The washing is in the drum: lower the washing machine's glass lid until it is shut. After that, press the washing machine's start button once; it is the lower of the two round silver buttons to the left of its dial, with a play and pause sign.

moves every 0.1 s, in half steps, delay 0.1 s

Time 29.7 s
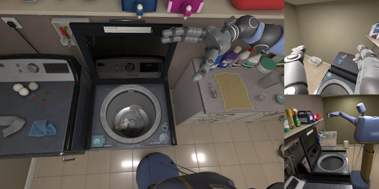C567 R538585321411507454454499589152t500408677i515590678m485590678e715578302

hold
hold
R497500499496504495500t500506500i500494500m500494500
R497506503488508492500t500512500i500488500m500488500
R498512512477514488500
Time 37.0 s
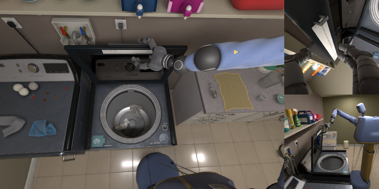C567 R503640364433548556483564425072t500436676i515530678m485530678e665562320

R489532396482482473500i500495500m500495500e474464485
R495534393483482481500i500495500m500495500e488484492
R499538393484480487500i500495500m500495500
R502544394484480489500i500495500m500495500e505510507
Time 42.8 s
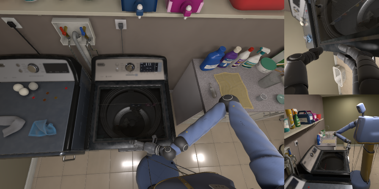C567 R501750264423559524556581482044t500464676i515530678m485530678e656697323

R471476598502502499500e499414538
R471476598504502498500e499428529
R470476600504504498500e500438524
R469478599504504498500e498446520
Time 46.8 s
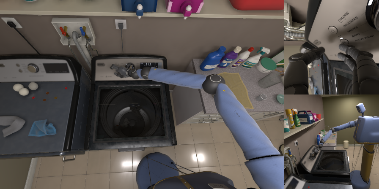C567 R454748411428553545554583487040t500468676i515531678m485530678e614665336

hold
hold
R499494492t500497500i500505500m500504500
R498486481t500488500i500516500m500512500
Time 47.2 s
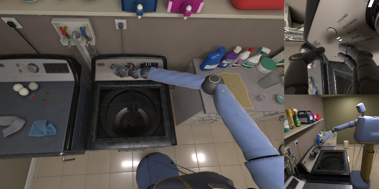C567 R454749412428553545554583487040t500468676i515530678m485530678e613665336

R498474466t500480500i500526500m500520500
R503462451t500476500i500526500m500525500
R510450437t500482500i500517500
R519440428m500511500
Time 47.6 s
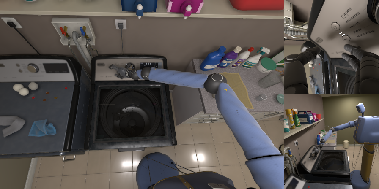C567 R454744406428553545554583487077t500450677i515551678m485548678e617662337

R529436426i500502500
R538436431
R546440436
R554442439e570464505
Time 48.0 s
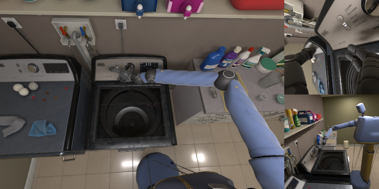C567 R461731391429553546554583487096t500440677i515559678m485558678e629656339

R561444445e571466502
R564446452e572466499
R559454461
R550464470
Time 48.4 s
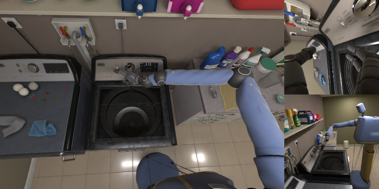C567 R474719380429553546554583487096t500440677i515559678m485558678e645648340

R533476481
R519486489
R507494495
R500496496
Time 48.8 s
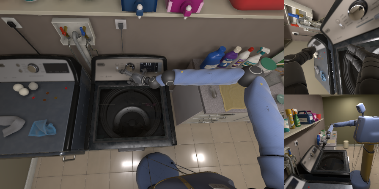C567 R482714376428553545554583487096t500440677i515559678m485558678e653645339

hold
hold
R499498498
hold
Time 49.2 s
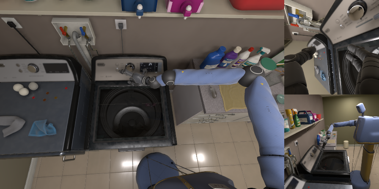C567 R483714376428553545554583487096t500440677i515559678m485558678e654644339

R499498498
R499498498
R499498498
hold
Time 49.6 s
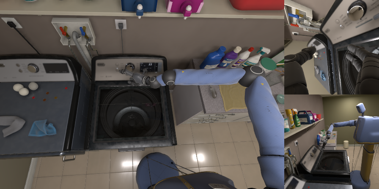C567 R483714376428553545554583487096t500440677i515559678m485558678e654644339

hold
hold
hold
hold
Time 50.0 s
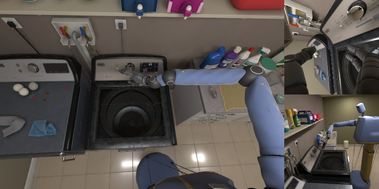C567 R483714376428553545554583487096t500440677i515559678m485558678e654644339

hold
hold
hold
hold
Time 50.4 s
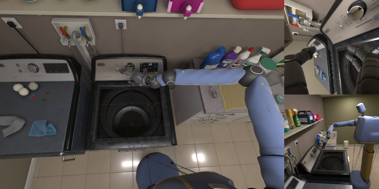C567 R483714376428553545554583487096t500440677i515559678m485558678e654644339

hold
hold
hold
hold
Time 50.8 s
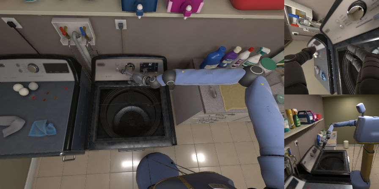C567 R483714376428553545554583487096t500440677i515559678m485558678e654644339

hold
hold
hold
hold
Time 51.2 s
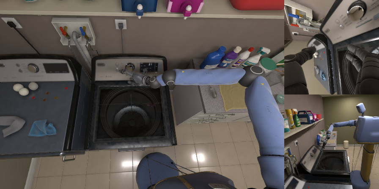C567 R483714376428553545554583487096t500440677i515559678m485558678e654644339

done
